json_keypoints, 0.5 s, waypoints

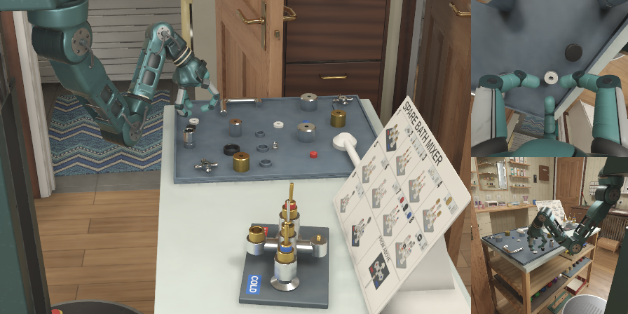R 361 294 40, 5 1 -100, -100 7 -5, 36, tips 0 -26 136, 23 13 137, -23 13 137. Base. Camera 382 -1628 956, 4 87 -48, 100 -5 -1
{"arm": {"points": [354.2, 292.4, 159.4, 388.6, 291.9, 41.1, 332.7, 296.0, 38.1], "thumb": [0.0, -26.5, 136.3], "index": [22.7, 13.1, 136.6], "middle": [-22.8, 13.2, 136.6]}, "base": [0.0, 0.0, 0.000]}

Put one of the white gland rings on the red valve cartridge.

{"arm": {"points": [352.7, 292.0, 125.9, 387.3, 291.4, 7.6, 331.2, 295.5, 4.6], "thumb": [0.0, -26.3, 136.2], "index": [23.0, 12.8, 136.7], "middle": [-23.3, 13.0, 136.8]}}
